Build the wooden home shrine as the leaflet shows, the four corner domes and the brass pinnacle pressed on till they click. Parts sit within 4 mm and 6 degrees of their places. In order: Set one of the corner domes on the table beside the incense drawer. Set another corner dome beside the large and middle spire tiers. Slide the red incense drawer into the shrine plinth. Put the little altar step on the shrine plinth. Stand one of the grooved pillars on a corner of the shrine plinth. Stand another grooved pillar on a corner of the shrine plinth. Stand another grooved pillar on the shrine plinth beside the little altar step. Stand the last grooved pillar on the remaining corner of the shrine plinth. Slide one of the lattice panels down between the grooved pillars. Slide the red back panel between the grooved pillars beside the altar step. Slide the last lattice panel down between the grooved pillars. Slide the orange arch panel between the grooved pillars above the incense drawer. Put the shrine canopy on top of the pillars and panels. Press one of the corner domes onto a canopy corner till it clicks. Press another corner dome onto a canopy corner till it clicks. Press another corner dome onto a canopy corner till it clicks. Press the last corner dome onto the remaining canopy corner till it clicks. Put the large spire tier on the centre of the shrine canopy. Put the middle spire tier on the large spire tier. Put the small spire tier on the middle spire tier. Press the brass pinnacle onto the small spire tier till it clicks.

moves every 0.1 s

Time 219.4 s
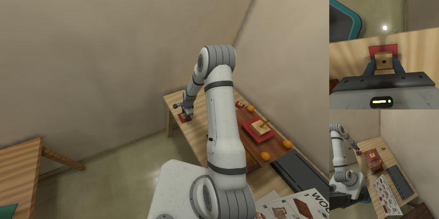C554 R538703388500600501465499594045e540562345

R502488498500500500490
R505476495
R511463490
R517454485
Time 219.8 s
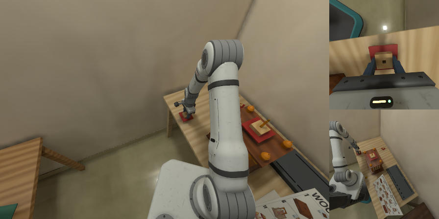C554 R540694386501600501466499594045e542555339

R520448483
R522447481
R522447481499499500500
R521447481
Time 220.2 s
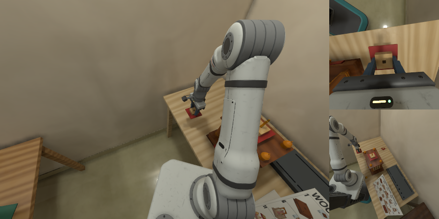C554 R548675379500600501465499594045e547538323

R521446482
R521447481
R522447481
R522447481500499500500
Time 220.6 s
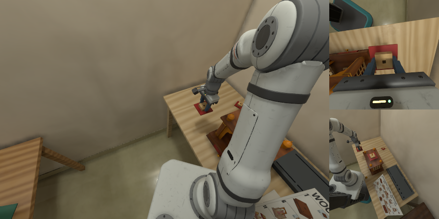C554 R559649369500600501465499594045e550525303

R522447482
R522448481
R525450479
R530454476
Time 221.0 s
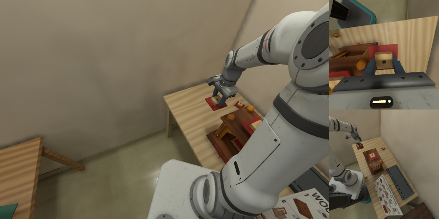C554 R569626361500600501464499593045e551518283

R535462471499499500500
R539470467
R542474465499499499500
R543476464
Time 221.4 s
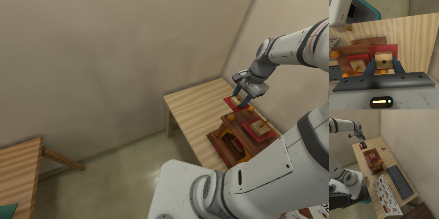C554 R585612347500600501463499593045e549515269

R544481463
R544487463500499500500
R541494466
R535500471499499499500
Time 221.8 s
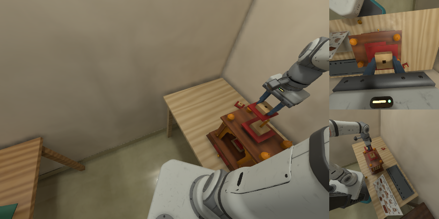C554 R602606331500600501462499592045e547515263

R523507481
R512512491
R504509498
hold
